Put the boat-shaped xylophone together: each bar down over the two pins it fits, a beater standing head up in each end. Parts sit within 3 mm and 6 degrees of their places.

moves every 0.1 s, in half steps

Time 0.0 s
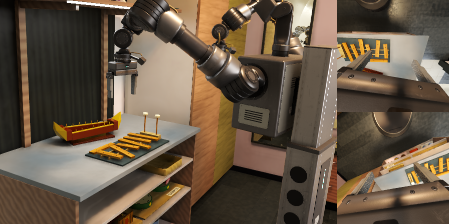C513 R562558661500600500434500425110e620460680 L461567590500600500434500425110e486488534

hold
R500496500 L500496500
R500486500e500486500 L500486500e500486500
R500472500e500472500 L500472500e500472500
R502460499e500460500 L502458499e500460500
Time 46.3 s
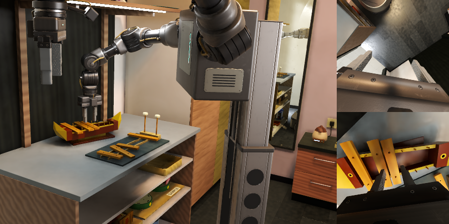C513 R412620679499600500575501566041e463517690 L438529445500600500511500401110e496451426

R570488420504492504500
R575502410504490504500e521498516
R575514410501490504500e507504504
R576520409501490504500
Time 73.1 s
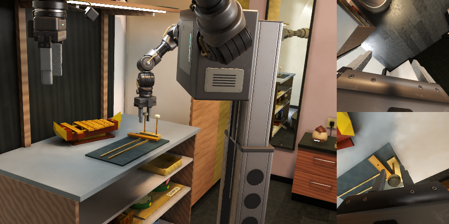C513 R479621694500600500575500566038e519509714 L438529445500600500511500401110e496451426

R500500500500500500462
hold
hold
R500490500
R500472500
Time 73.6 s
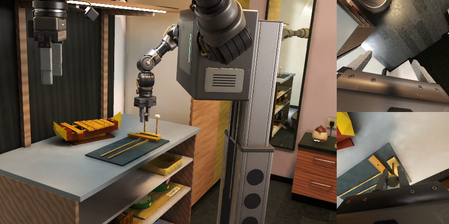C513 R479621694500600500575500566025e519509714 L438529445500600500511500401110e496451426

R503456500
R504448499e540496501
R508450500e541502500
R513460502e538502500
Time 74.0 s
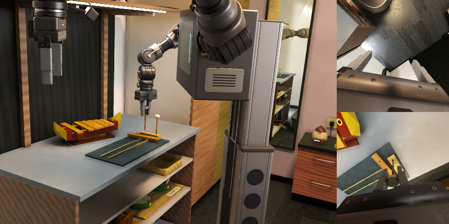C513 R480612694500600500575500566025e526508714 L438529445500600500511500401110e496451426

R513474502e528496501
R507486502
R503496500
hold
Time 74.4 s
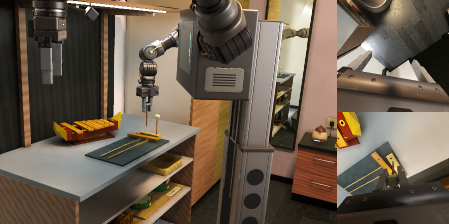C513 R482608694500600500575500566025e530507714 L438529445500600500511500401110e496450426

hold
hold
R480492502
R456482509
R425470513501500501500
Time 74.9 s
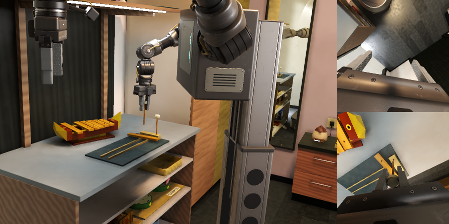C513 R476606696500600500575500566025e527507714 L438529445500600500511500401110e496451426

R405464519
R392458520
R390458521503500500500
R389464522
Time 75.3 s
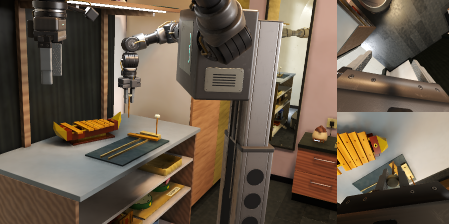C513 R455598700500600501575500566025e512507713 L438529445500600500511500401110e496451426

R395476520504500502500
R408500519
R426524515
R454534510
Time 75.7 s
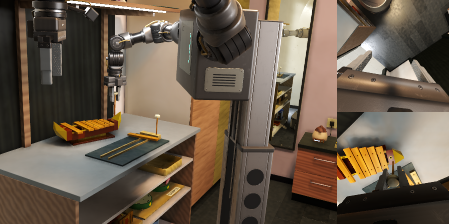C513 R438599703499600502575499566025e496508709 L438529445500600500511500401110e496451426

R480530505
R497516503
R500506500
hold
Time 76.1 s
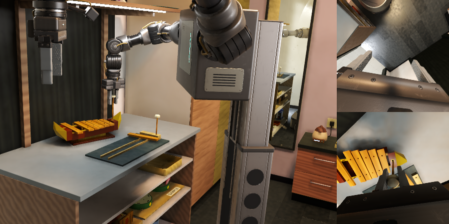C513 R437602703499600503575499566025e492509708 L438529445500600500511500401110e496451426

hold
hold
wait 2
R500498500
hold
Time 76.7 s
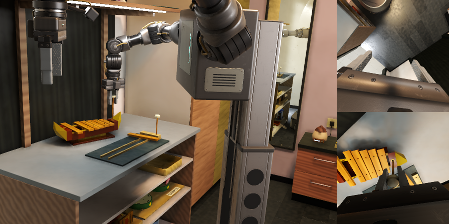C513 R437602703499600503575499566025e492509708 L438529445500600500511500401110e496451426

hold
hold
R500504500
R500508500
R500512500
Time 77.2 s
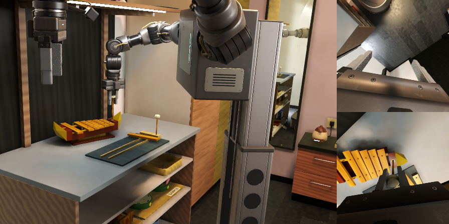C513 R436603703499600503575499566025e492509708 L438529445500600500511500401110e496451426

R500512500
R500512500
R500512500
hold
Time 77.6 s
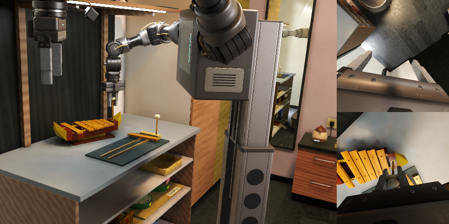C513 R436605703499600503575499566025e491510708 L438529445500600500511500401110e496451426

hold
R500500500
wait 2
R503510500500500503500
R506520500
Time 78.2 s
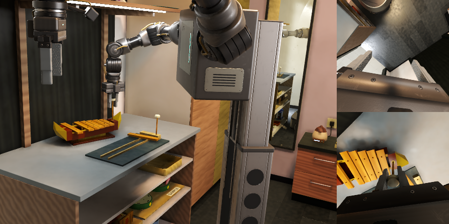C513 R437607703498600503575500566025e492510708 L438529445500600500511500401110e496451426

R506522500
R503518500499500501500
hold
hold
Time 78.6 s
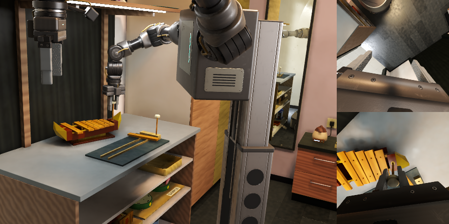C513 R437610703497600502575501566025e492511708 L438529445500600500511500401110e496451426

hold
R501500499501500499528
hold
hold
hold
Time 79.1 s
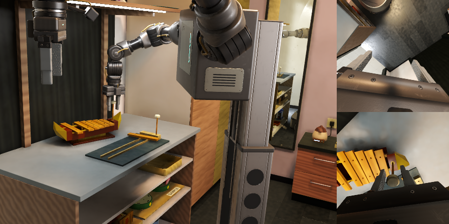C513 R437610703497600502575500566048e492511708 L438529445500600500511500401110e496451426

hold
hold
R501498499
R513496485
R529496470
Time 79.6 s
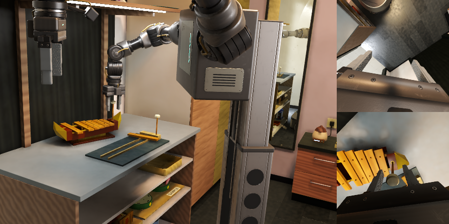C513 R438610702497600502575500566053e493511708 L438529445500600500511500401110e496451426

R554504452500494500500
R571516441499486499489
R585536444499476499500
R589550454497468497500
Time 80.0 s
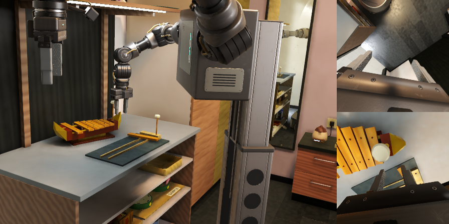C513 R450613692498600502569500572042e500511710 L438529445500600500511500401110e496451426

R590558461497464497500
R589558463497462497500
R579554467497466497500
R569548471497472497500
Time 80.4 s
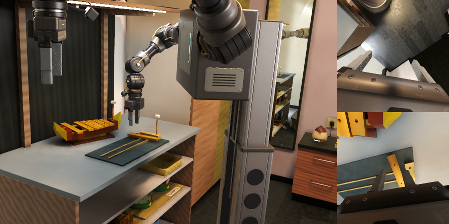C513 R468624685499600501549500587042e504512711 L438529445500600500511500401110e496451426

R544538480499482499500
R524530491500490500500
R509518497
hold
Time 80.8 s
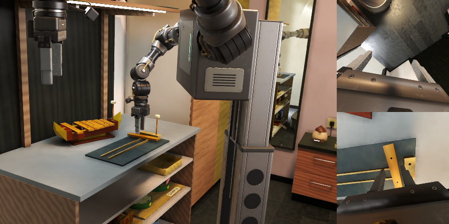C513 R474631682500600500541500591042e504514711 L438529445500600500511500401110e496451426

hold
hold
hold
R497512500500500500496
R496524501
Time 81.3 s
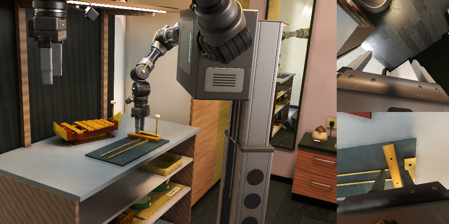C513 R474632682500600500541500591038e503515711 L438529445500600500511500401110e496451426

R497530500
R500526500
R500518500
R500508500
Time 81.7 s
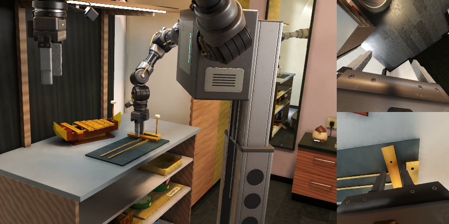C513 R474637682500600500541500591038e500517710 L438529445500600500511500401110e496451426

R500504500
hold
R500500500
R500498500500500500462
hold
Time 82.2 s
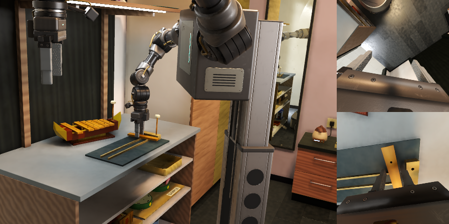C513 R474637682500600500541500591038e500518710 L438529445500600500511500401110e496451426

R500500500
hold
R500496500
R500478500
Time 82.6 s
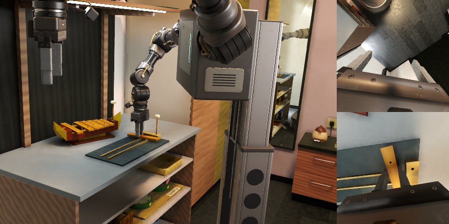C513 R474637682500600500541500591027e500518710 L438529445500600500511500401110e496451426

R494454500
R469432496500506500500
R438422493500510500500
R410426489500514500500
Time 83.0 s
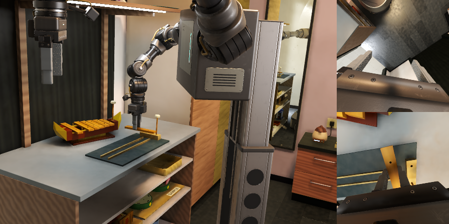C513 R468625682500600500544500590027e503513711 L438529445500600500511500401110e496451426

R394440487500516500500
R387464488500518497500
R380482487501518499500
R379494485500518500500e406510459
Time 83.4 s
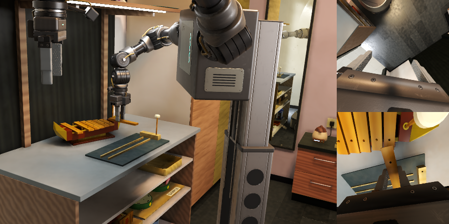C513 R446617680501600500555500584027e490515706 L438529445500600500511500401110e496451426

R379498485501518501500
R376498485501520501500
R379500485500520500500
R376500485500520500500
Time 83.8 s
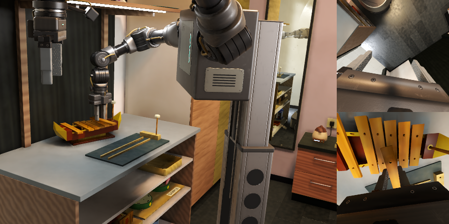C513 R422617677500600500565500576027e471518696 L438529445500600500511500401110e496451426

R380500487501518501500
R389502487501516501500
R404506489501514501500
R437514494501510501500
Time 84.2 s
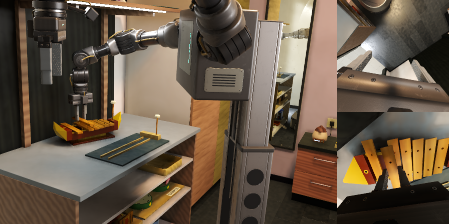C513 R400617674500600499574500568027e454521679 L438529445500600500511500401110e496451426

R468518498501506501500
R491514503
R499506501
hold
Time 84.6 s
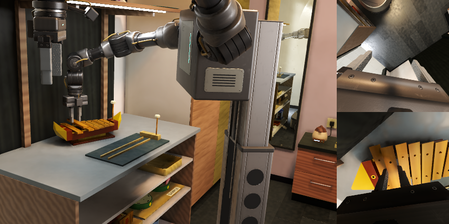C513 R395620674500600500575500566027e450523674 L438529445500600500511500401110e496451426

hold
hold
hold
hold
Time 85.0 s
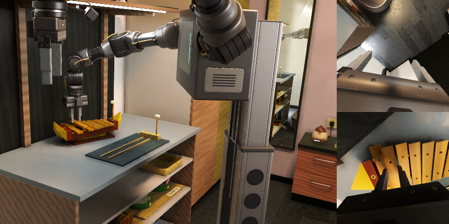C513 R395620673500600500575500566027e450523674 L438529445500600500511500401110e496451426

hold
hold
hold
R500502503499500499500
R500506503
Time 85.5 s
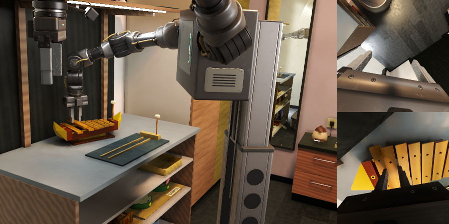C513 R395620674500600499575500566027e450524674 L438529445500600500511500401110e496451426

R500510503499500499500
R499514501
R500516500
R501514499
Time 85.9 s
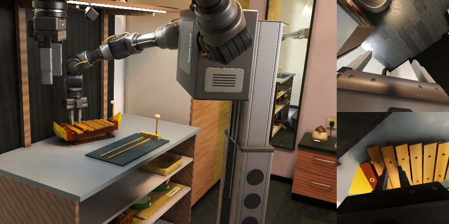C513 R395623674501600499575500566027e449525672 L438529445500600500511500401110e496451426

R501508499
hold
hold
hold
R500500500500500500510
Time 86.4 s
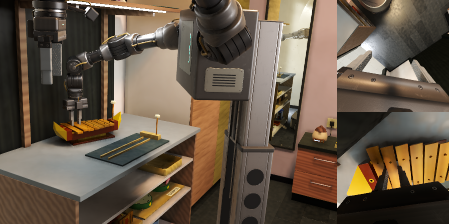C513 R395624674501600499575500566027e449526671 L438529445500600500511500401110e496451426

hold
hold
hold
R506488500
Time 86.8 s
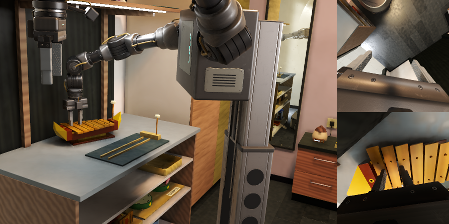C513 R395624674501600499575500566037e449526671 L438529445500600500511500401110e496451426

R516468502
R541458505500500500514
R580464509
R609474513e588468599
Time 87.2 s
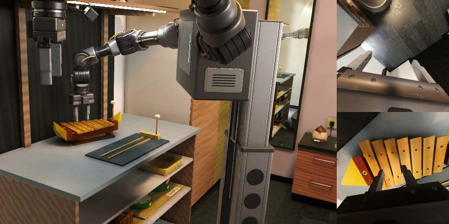C513 R406617675501600500575500566051e457521682 L438530445500600500511500401110e496451426

R621478515
R621480512
R623480510
R621480512
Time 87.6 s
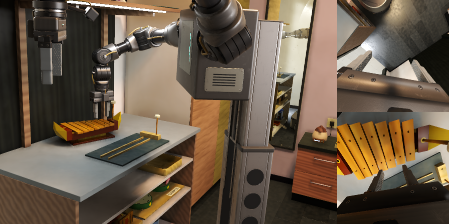C513 R429613678500600500575500566051e476516699 L438529445500600500511500401110e496450426

R623480513
R623482513
R623480513500500500500
R624480512
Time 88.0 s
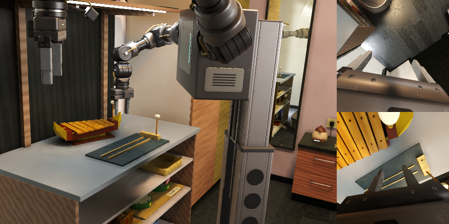C513 R454609680500600500575500566051e496512709 L438529445500600500511500401110e496450426

R621480512
R621482512
R620484513e609468516
R616486512e610470509
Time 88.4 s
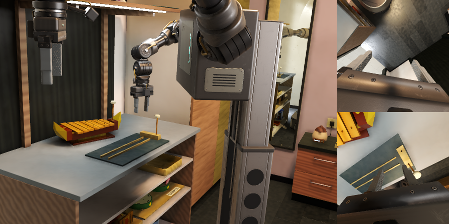C513 R478605683500600500575500566051e517505714 L438529445500600500511500401110e496451426

R613490512e609472502
R592498510e588476497
R562508505
R532512502
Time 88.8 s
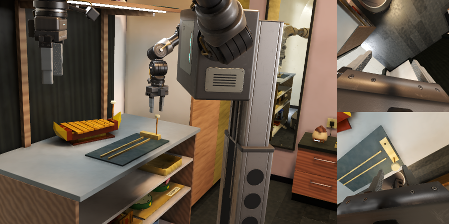C513 R494605684500600500575500566051e535501713 L438529445500600500511500401110e496451426

hold
hold
R500500500
hold
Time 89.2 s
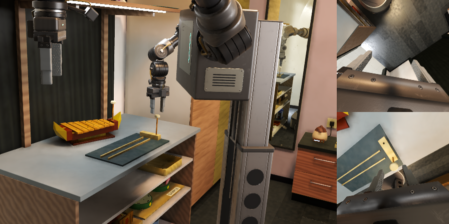C513 R495606684500600500575500566051e536501713 L438529445500600500511500401110e496451426

hold
hold
hold
R499514501
R500530503501500501500
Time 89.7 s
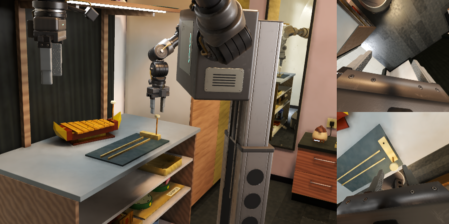C513 R495607684500600500575500566051e535501713 L438529445500600500511500401110e496451426

R501546501
R500552500
R500552500
R500546500
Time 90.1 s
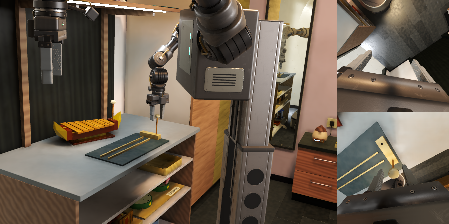C513 R495617685500600500575500566051e529504714 L438529445500600500511500401110e496451426

R501534501
R501520501
R500508500
hold
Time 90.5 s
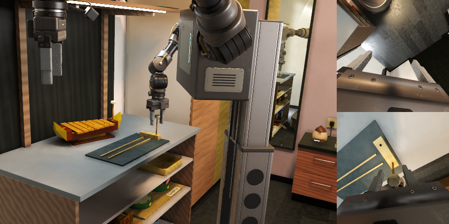C513 R495622685500600500575500566051e525505714 L438529445500600500511500401110e496451426

hold
R500500500500500500460
R500500500500500500460
R500500500500500500460
R500498500500500500460
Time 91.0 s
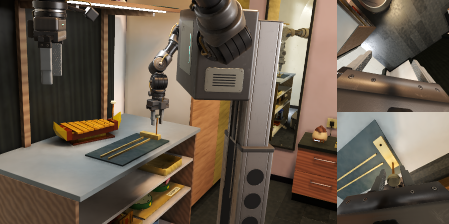C513 R495622685500600500575500566033e525505714 L438529445500600500511500401110e496451426

R500498500500500500467
hold
R501498499
R501484499
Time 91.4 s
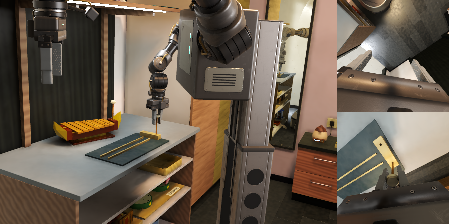C513 R495621685500600500575500566025e525505714 L438529445500600500511500401110e496451426

R500468500
R499454501
R496450504e533490499
R488460511e528494498
